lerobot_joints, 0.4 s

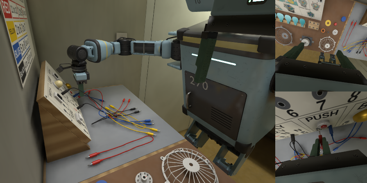R joints 100 60 -84 85 86 -88 25, 525 -418 100, 0 0 -100, 1 -100 0, 10. L joints 148 47 -98 109 122 -101 63, 398 220 369, 0 0 -100, 0 -100 0, 110. Torso joints 463. Base. Camera 621 319 441, -47 -79 -41, -87 48 7
{"right_j1.pos": 100.3, "right_j2.pos": 59.6, "right_j3.pos": -84.2, "right_j4.pos": 85.5, "right_j5.pos": 85.6, "right_j6.pos": -87.8, "right_j7.pos": 25.3, "right_grip.pos": 9, "left_j1.pos": 148.3, "left_j2.pos": 46.8, "left_j3.pos": -98.1, "left_j4.pos": 108.6, "left_j5.pos": 121.9, "left_j6.pos": -100.9, "left_j7.pos": 63.1, "left_grip.pos": 100, "t1.pos": 463.2, "forward.pos": 0.0, "left.pos": 0.0, "turn_left.pos": 0.0}

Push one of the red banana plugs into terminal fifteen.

{"right_j1.pos": 99.5, "right_j2.pos": 59.7, "right_j3.pos": -83.8, "right_j4.pos": 85.8, "right_j5.pos": 84.4, "right_j6.pos": -84.9, "right_j7.pos": 24.7, "right_grip.pos": 0, "left_j1.pos": 148.3, "left_j2.pos": 46.8, "left_j3.pos": -98.1, "left_j4.pos": 108.6, "left_j5.pos": 121.9, "left_j6.pos": -100.9, "left_j7.pos": 63.0, "left_grip.pos": 100, "t1.pos": 463.2, "forward.pos": -0.1, "left.pos": 0.0, "turn_left.pos": 0.0}
